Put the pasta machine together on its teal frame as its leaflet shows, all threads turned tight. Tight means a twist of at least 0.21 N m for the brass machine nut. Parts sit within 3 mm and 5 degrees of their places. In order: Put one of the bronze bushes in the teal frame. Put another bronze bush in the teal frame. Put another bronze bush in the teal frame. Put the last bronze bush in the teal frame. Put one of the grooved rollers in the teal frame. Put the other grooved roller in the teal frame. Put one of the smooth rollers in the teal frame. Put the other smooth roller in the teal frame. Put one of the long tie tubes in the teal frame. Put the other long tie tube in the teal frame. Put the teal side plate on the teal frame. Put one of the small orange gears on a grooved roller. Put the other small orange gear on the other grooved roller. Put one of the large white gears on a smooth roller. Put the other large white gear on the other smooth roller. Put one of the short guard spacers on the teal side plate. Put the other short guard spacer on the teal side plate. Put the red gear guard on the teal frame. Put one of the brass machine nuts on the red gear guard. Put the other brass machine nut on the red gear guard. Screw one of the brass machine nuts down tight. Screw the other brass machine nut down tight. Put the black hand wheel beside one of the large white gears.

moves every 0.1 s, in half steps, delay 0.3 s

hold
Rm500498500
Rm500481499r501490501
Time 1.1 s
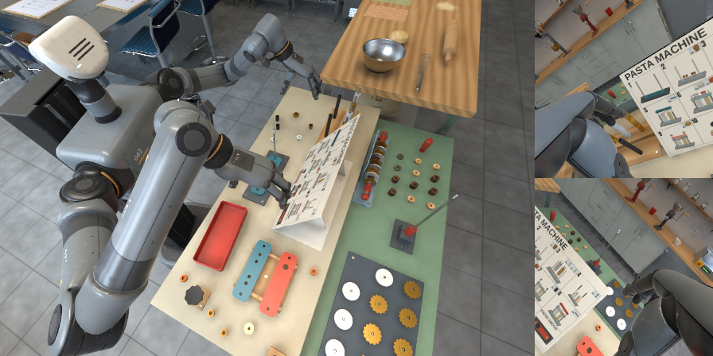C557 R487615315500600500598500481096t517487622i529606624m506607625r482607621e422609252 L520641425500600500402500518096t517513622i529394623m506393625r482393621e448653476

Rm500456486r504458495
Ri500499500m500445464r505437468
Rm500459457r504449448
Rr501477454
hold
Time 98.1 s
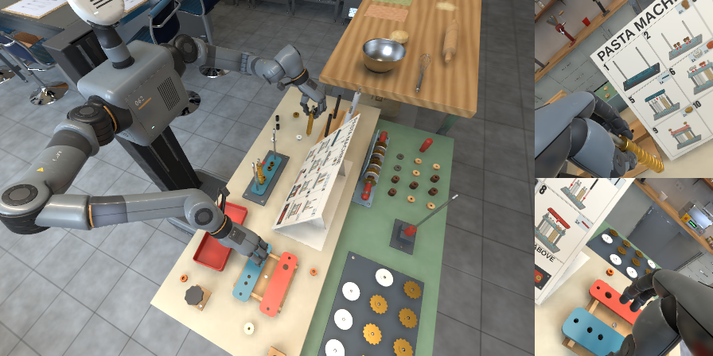C557 R476682302499600500590501455070t517503624i528590625m506590624r484590621e366610304 L530667423500600501405500533013t517466623i525437625m506438623r486442621e469660501

L432504420500490500500e513506439
L428506424500492500500e510506440
L424508429500492500500e505510437
L420510432500494500500e499512435
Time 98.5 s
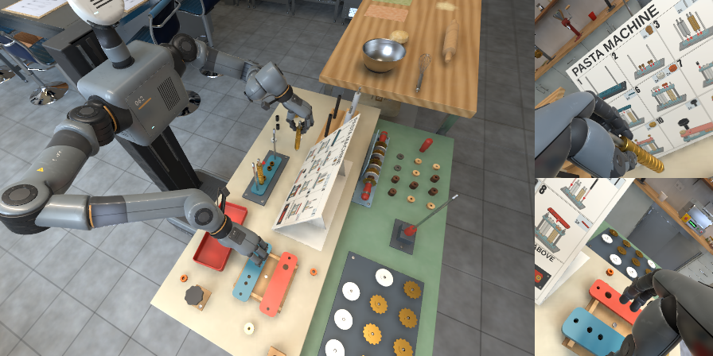C557 R476682302499600500590501455070t517503624i528590625m506590624r484590621e366610304 L516668404500600501403500524013t517466623i525437625m506438623r486442621e472663487

L417510437500496500500e495510437
L421510446500496500500
L425510454e501496455
L444508466e514476475
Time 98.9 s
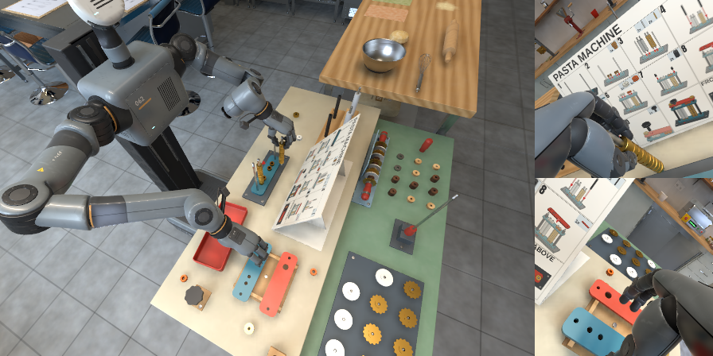C557 R476682302499600500590501455070t517503624i528590625m506590624r484590621e366610304 L499670389501600501402501519013t517466623i525437625m506438623r486442621e472665473

L463504480e517470489
L481502492t502486495i499513496e511482498
L494500498e504494500
hold
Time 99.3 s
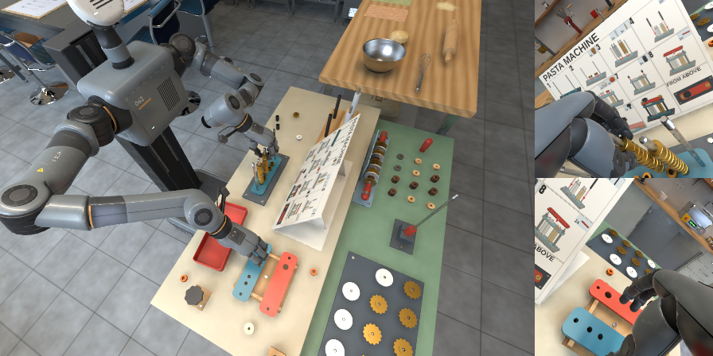C557 R475682302499600500590501455070t517503624i528590625m506590624r484590621e366610304 L486672381501600501402501518013t517466623i525437625m506438623r486442621e474662467

hold
L500500496
L498502492
L497504493
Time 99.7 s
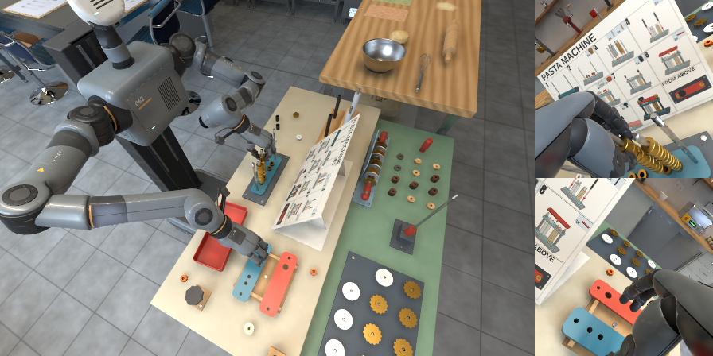C557 R476682302499600500590501455070t517503624i528590625m506590624r484590621e366610304 L485672381501600501402501518013t516466623i525437625m506438623r486442621e474661467

L499506497
L500508500
L500508500
hold
